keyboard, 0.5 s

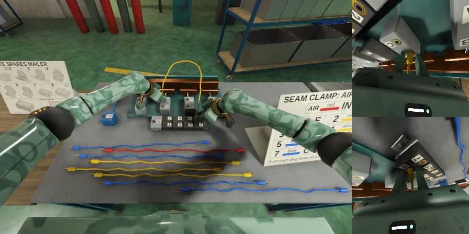R 107 513 410, -51 81 30, -51 0 -86, 27. L -73 498 524, 41 81 42, -71 -1 70, 27. Base. Head 0 52. Camera 573, 0 78 62, 100 0 0

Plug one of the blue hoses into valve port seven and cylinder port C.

R> d18 r60 s37 k2 q1 l3 L> a38 r64 s36 k2 e1 j2
